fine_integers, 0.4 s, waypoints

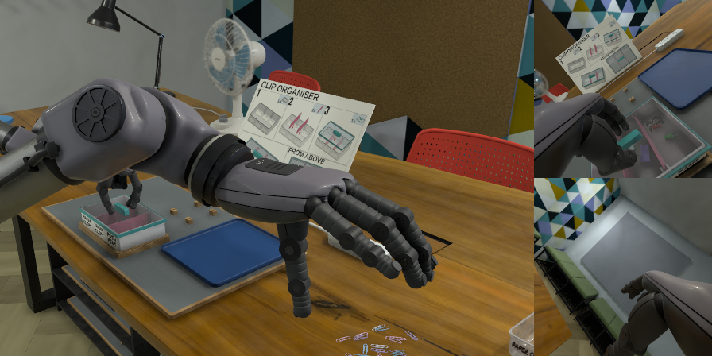R 691 -244 336, 47 -31 -82, 79 -27 55, 96, tips 15 -12 123, 26 105 124, 5 106 125, -16 106 122, -40 102 103. L 258 449 84, 4 -2 -100, -73 -69 -2, 32, tips 15 -22 124, 23 -70 125, 5 -70 125, -12 -42 61, -27 -39 55. Base. Camera 636 -648 589, -5 93 -37, 100 5 0
69140,-24390,33554,21193,14513,2975,9600,1503,-1204,12307,2592,10542,12444,500,10633,12532,-1610,10618,12174,-3972,10202,10319,25767,44887,8396,28829,-12458,652,3223,1483,-2241,12425,2251,-6970,12525,500,-6958,12508,-1156,-4176,6103,-2740,-3890,5532,0,0,0

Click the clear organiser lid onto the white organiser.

69103,-24423,33509,21196,14493,2941,9600,1499,-1201,12307,2591,10539,12445,500,10631,12533,-1610,10615,12175,-3972,10200,10320,25872,44827,10125,28830,-12460,651,3325,1489,-2303,12422,2253,-7031,12524,500,-7018,12507,-1152,-4045,6578,-2721,-3722,5956,38,-12,3
